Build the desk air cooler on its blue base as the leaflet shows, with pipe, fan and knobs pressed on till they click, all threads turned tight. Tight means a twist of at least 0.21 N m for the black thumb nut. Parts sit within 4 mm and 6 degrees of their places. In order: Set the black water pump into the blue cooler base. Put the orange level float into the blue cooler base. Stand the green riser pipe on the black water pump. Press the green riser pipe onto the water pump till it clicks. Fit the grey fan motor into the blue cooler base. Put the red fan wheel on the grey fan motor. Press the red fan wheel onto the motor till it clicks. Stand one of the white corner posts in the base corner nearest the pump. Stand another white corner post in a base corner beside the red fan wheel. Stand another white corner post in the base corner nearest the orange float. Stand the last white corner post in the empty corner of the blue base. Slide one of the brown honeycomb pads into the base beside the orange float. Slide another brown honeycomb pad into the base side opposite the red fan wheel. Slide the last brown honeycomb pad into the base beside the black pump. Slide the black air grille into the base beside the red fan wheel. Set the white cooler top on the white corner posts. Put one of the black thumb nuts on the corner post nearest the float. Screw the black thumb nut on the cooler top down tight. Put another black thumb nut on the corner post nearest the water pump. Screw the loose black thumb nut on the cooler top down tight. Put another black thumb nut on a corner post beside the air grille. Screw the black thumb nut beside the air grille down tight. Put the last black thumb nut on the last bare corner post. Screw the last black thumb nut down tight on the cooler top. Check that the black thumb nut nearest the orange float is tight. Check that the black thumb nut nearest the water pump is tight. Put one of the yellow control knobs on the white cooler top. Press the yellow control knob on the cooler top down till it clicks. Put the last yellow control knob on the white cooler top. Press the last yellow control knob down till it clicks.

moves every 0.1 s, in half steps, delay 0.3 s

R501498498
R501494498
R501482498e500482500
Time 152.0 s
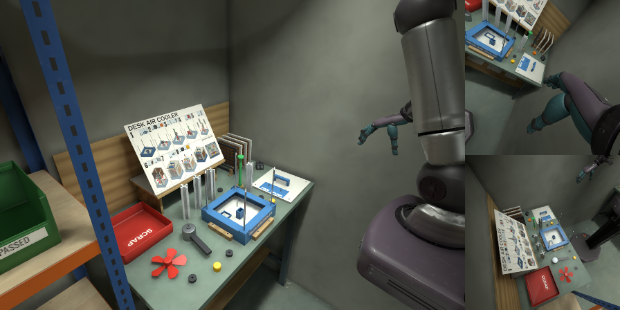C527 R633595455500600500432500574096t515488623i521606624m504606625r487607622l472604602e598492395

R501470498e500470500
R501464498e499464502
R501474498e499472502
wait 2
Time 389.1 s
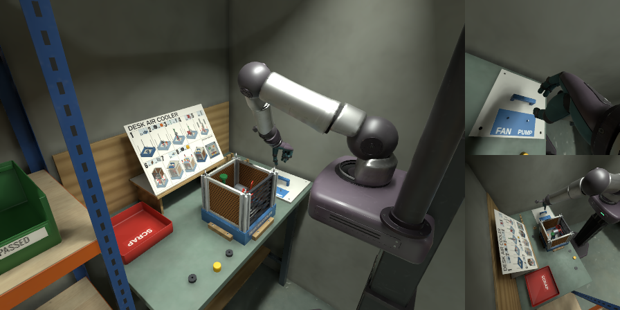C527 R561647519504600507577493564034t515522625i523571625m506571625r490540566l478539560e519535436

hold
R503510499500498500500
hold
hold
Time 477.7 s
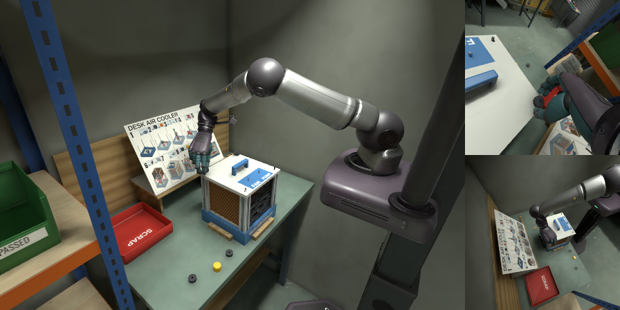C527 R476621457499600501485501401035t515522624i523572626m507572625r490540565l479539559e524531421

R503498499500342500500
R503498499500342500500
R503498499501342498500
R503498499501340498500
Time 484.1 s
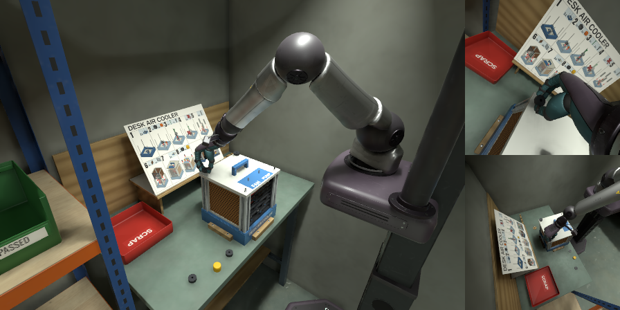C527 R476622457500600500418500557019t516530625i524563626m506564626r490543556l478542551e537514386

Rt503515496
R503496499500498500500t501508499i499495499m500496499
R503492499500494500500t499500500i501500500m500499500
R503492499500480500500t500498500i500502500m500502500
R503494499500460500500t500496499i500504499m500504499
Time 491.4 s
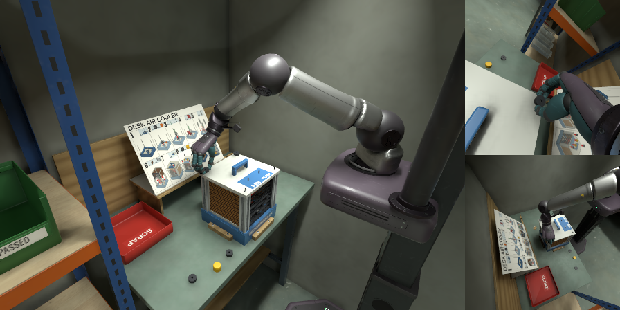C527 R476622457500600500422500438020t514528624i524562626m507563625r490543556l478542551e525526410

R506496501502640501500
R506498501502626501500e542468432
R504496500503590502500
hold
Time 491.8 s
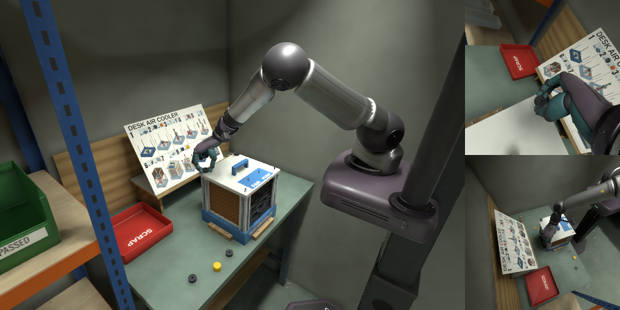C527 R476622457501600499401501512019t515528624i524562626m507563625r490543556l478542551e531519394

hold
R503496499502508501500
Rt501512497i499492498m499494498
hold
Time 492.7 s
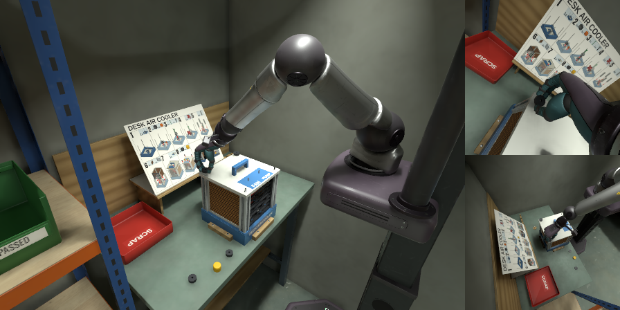C527 R476622457500600500418500557020t515529624i524563626m506564625r490543556l478542551e537515385

R504494500500410500500t500495500i500505500m500505500
R502496501500378500500t500493500i499509500m500508500r500498503l501498502
R502498501499356502500t500496500i499506500m500505500r500499503l501497503e461522610
R503498502499346502500t500499500m500502500r500498506l500498505
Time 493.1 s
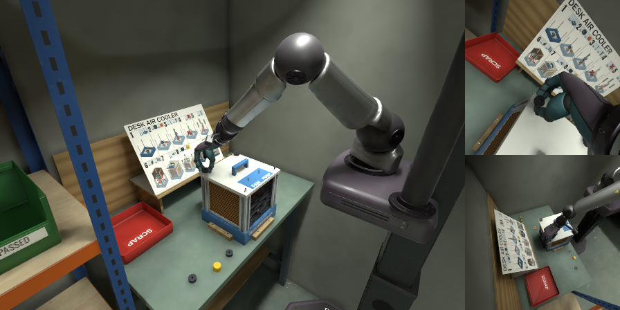C527 R476621457500600500412500547024t516527625i524565626m506566626r490543556l478542551e536514387

R506498501499342502500i500499499
R506496501497340501500l500500502
R508498502498340499500r500500502l501500502e461570598
R508498502498340499500r500500502e462580585
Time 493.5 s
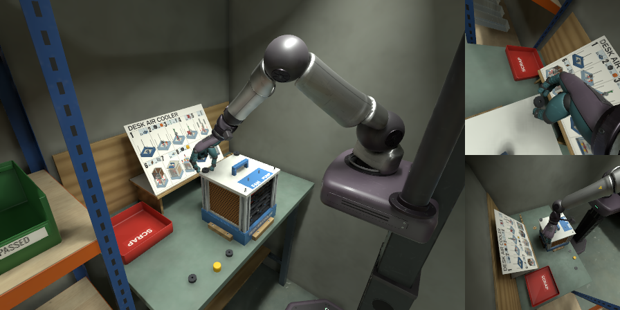C527 R476621457501600501402501483036t515521625i523573626m506572626r490541560l479539554e532517400

R508500502498340499500r500500502
R508500502498340499500r500500502l500500502
R508500502499342497500
R506498501499342497500
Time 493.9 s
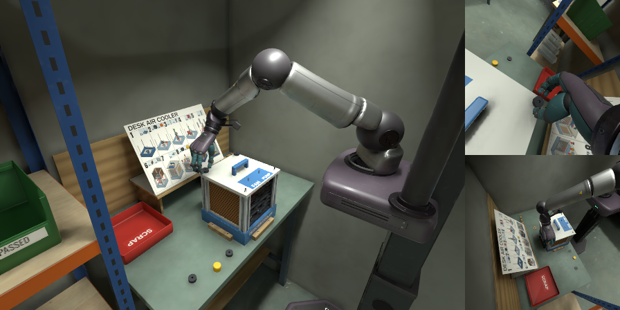C527 R475621457499600501446501416035t516522625i524571625m506572625r490541564l479539558e526525415

R504498500499342497500
R504498500499342497500
R503498499499342497500
R503498499501342498500
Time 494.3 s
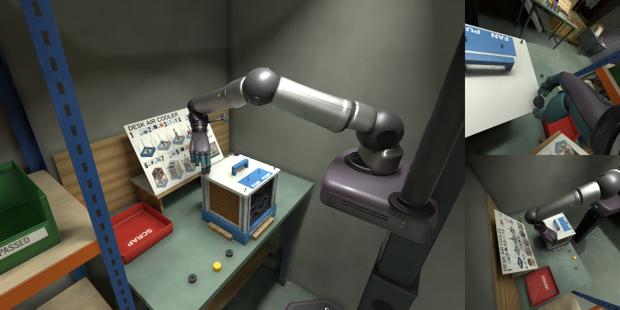C527 R476621457499600501527501404035t516522625i524571625m506572625r490541566l479539559e522537422

R501498498501342498500
R503498499501342498500
R503498499501340498500e518496340
R504498500501340498500e531516315
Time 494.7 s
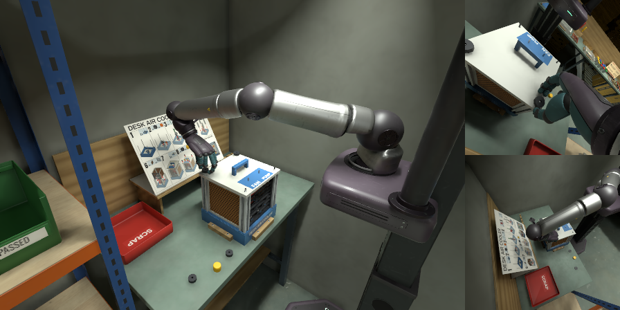C527 R476621457499600500589501454035t516522625i524571625m506572625r490541566l479539559e519545417

R504496500501338498500e545534303
R504492500503340499500e561528312
R503490502503340502500e568498342
R502488504503340502500
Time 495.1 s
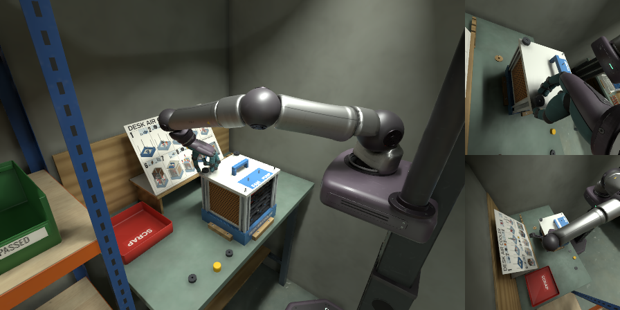C527 R476622457499600499594501534035t516522625i524571625m506572625r490541566l479539559e521545396

R504490505503340502500
R505494503503346502500
R506498501505374503500
R507500500505408503500
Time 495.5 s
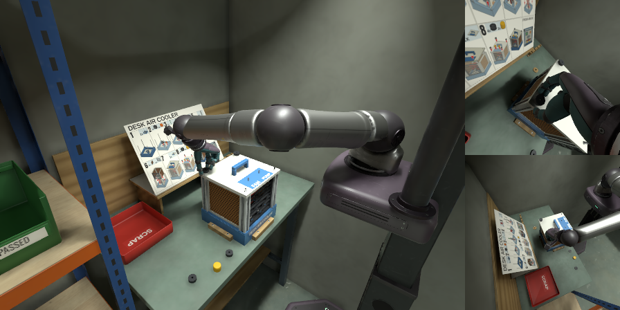C527 R476621456500600498538502592035t516522625i524571625m506572625r490541566l479539559e529546371

R507500500504446505500
R505498499502472504500
hold
hold
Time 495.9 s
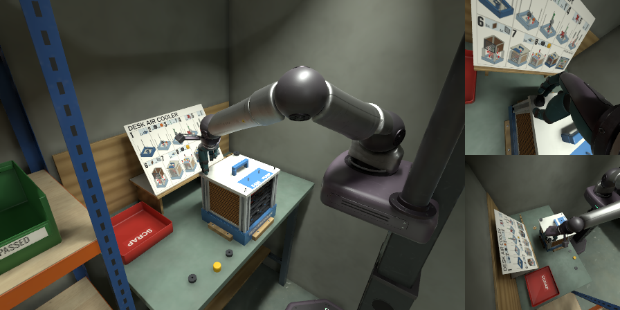C527 R476621457501600499469501595035t516522625i524571625m506572625r490541566l479539559e536527372

hold
hold
R502500501t499506500i500496500m500495500
R502502501
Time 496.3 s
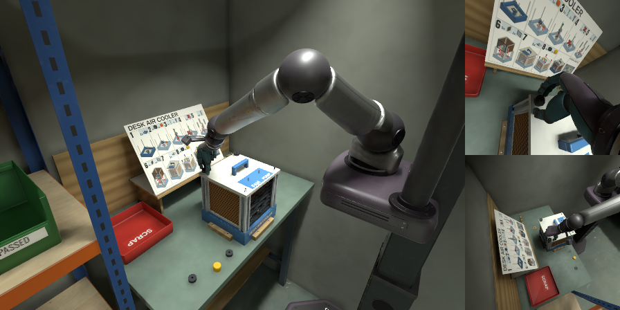C527 R476621457500600500457500590035t516522625i524571625m506572625r490541566l479539559e537521375

Rt500505500i500496500m500495500
R503500502498504499500t500505500i500496500m500494500
R503500502498524499500t500500499i500496500m500495500
R503498502500550500500t500500499i500496500m500494500
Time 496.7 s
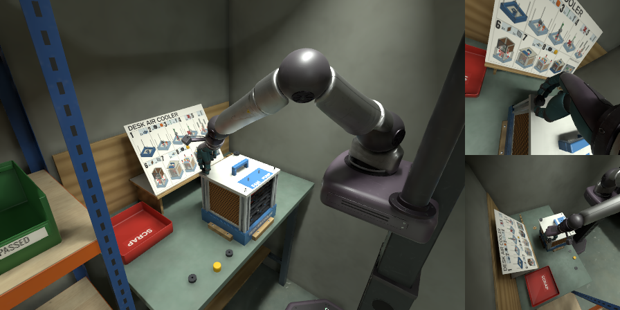C527 R476622457500600500457500590026t515527625i524568625m506568626r490541566l479539559e537521376

R502500501500586500500i500495500m500500499
R501498498500616500500t501504500i500499500m500498499
R501498498500638500500t502511498i499498499m500495498r500500499l500500499
R503498499501648498500t503517496i499495498m500491497r500500497l501500497
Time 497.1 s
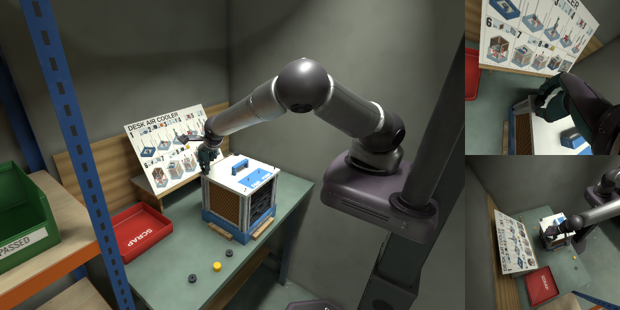C527 R476622457500600499470501595023t514526624i524564625m506563626r490541566l479539559e536525373

R505498499501652498500t502517495i499494497m499489495
R507498500501654498500i499493498m499488495r500500497l501501497
R507498500501654498500r500500497l501501497
R507496500499656497500
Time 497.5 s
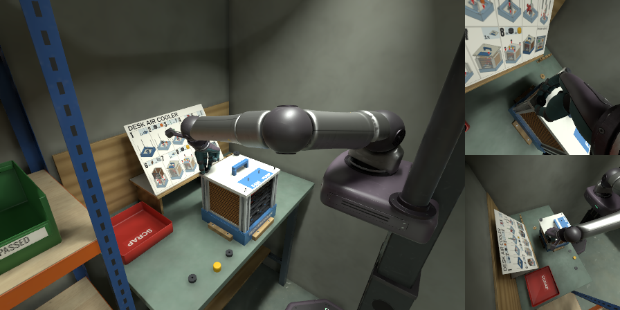C527 R476622457499600499537501593019t515529624i524563625m507564626r490541564l479539557e531546369

R505498499499654497500r500500497l500500498
R504496500498654499500e471498670
R504496500498654499500r500501497l500500498e486476665
R504496500497654501500e499454652
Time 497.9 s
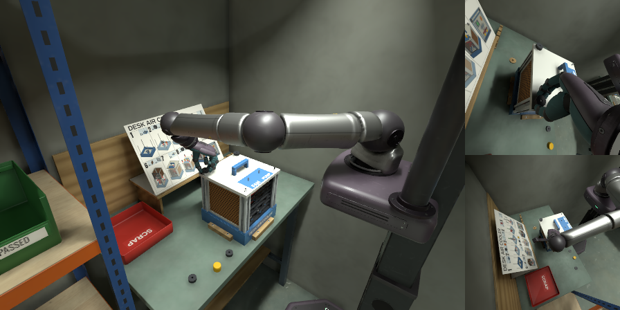C527 R476622457499600501593501538019t516529624i524563625m506564626r490541560l479540554e521555387

R504496500497654501500
R503496499496654502500t500516496m500489496r499501498l500501499
R503496499496656502500e515438556
R503496499496656502500
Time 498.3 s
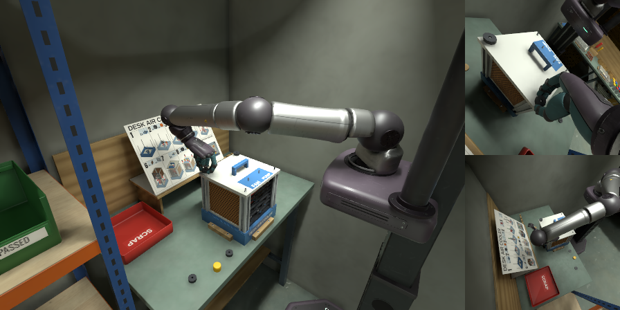C527 R476622457500600502592500460019t516529624i524562625m506563625r490541557l479540552e518553410

R501496498497656501500t500513496i499495498m500490496r500501499l500501499
R501496498497654501500t500511497i499496499m500491497
R500496500500654500500t500512496m499490496l500501500
R502496501499654502500t500511497m499491497
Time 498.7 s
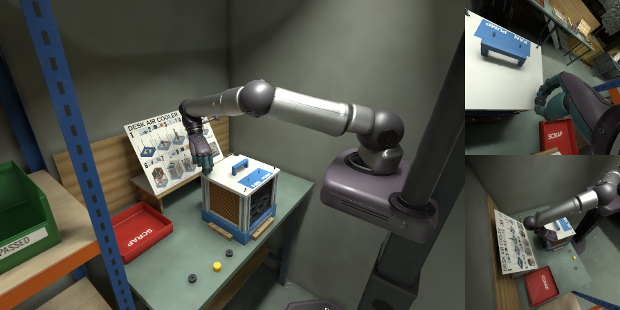C527 R476622457500600501535501406019t515529624i524562625m506564626r490542556l478541551e520544421

R502496501499654502500t500513496m499490496
R502496501499654502500t500515496i499494498e531432418
R503496502500654500500t500517495m500489496
R503496502500654500500
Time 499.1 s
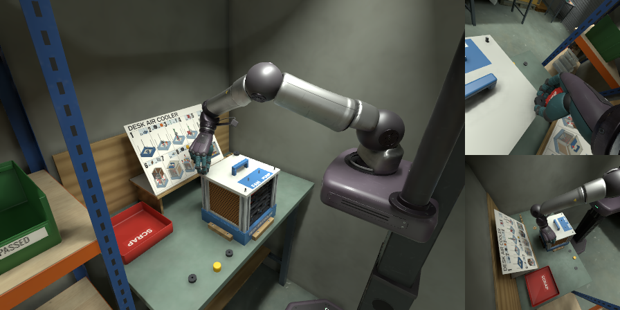C527 R476622457500600500457500410020t516528624i523562625m506563626r490543555l478542551e523532417

R503496502500654500500e540460381
R505496503502646501500
R505496503502610501500
hold
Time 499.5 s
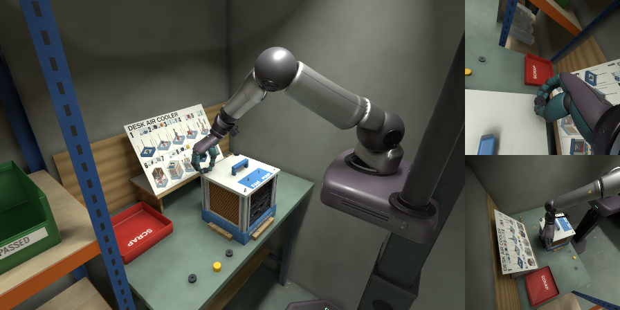C527 R476622457500600499405500468019t515528624i523562625m507563626r490543555l478542551e528522404

hold
Rt500514497i499496499m499490496
Rt500512497i500497499m499491496
Rt500514496i499495498m499490495
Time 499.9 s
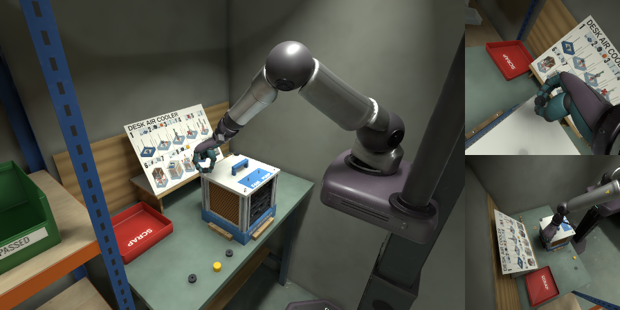C527 R476622457500600499403500523019t515529624i524562625m507563626r490543555l478542551e533519390

Rt500511497i499496499m499492497
R504494500500496500500t500504499i499499500m500497499
R504490500500488500500t500499500i500501500m500501500
R504490500500468500500t500496500i500503500m500503500
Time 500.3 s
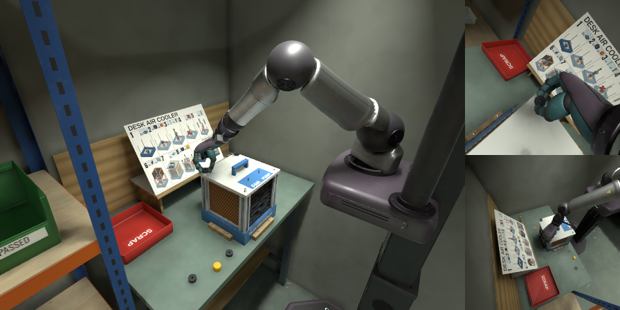C527 R476622457500600499403500526019t515529624i524563625m506564626r490543555l478542551e533518389

R502492501500444500500t500494500i500504500m500504500e486506538
R502494501500412500500t500493500i500507500m500508499r500498504l500498504e475516564
R502498501500386500500t500496500m500505499r500499503l500499503
R502498501500368500500t500499500i500503500r500498506l501498505
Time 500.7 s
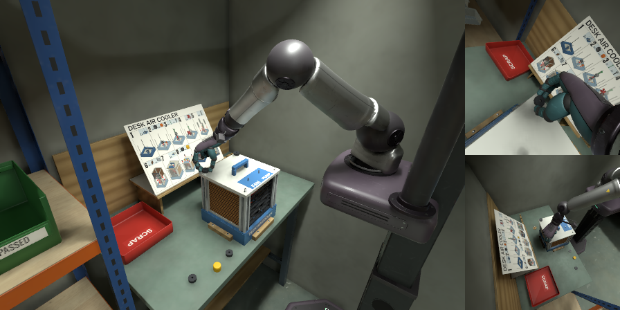C527 R476621457500600500402500518025t515526624i524566625m506567626r490543555l478542551e533518390

R504498500499360502500r500499504l501500503
R507498500499356502500m500499500l500500503e465554596
R507498500499356502500r500500502l500500502
R507500500498354499500r500500502
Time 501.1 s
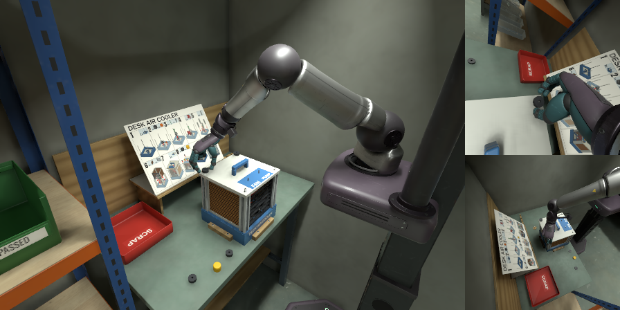C527 R475621457501600500407501463035t515522624i524572625m506572625r490541561l478540555e529521401

R506500501498354499500r500500502l500500501
R506498501498356499500r500500502l501500501
R506498501498356499500r500500502
R506498501498356499500
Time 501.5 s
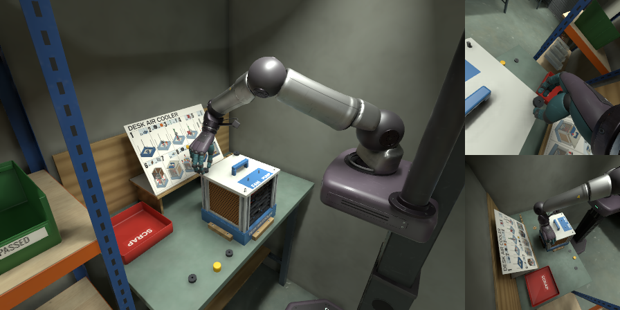C527 R476621457500600501458501409035t515522624i524571625m506572625r490540564l478540558e524528414

R504498500498356499500l500499501
R504498500498356499500
R503498499500356500500
R503498499500356500500
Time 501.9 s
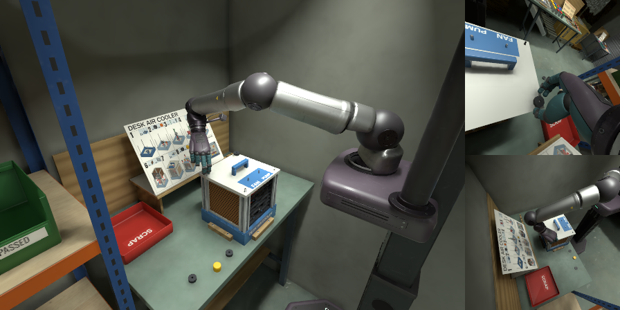C527 R476621457500600500532501405035t515522624i524571625m506572625r490540566l479540559e521539421

R503498499501356498500
R503498499501356498500
R503498499501356498500
R503498499501356498500e519490357
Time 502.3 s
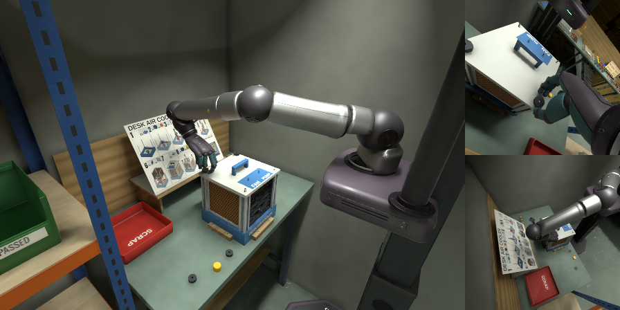C527 R476621457499600500588501453035t515522624i524571625m506571625r490540566l479539560e519547418

R503498499501360498500e526508345
R504498500501382498500e530514362
R504498500503412499500e526522392
R503498502502448501500
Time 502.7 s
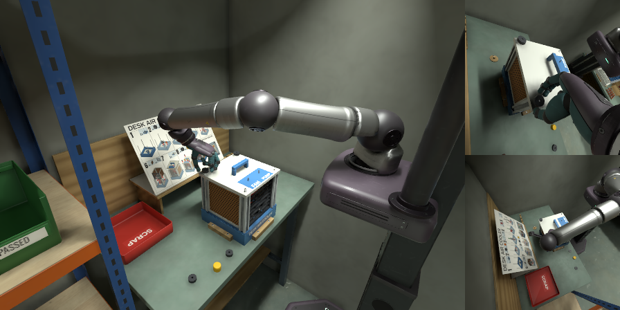C527 R476621457499600499597501525035t515522624i524571625m506571625r490540566l479539560e519547401

R503500502502474501500
hold
hold
R504498500
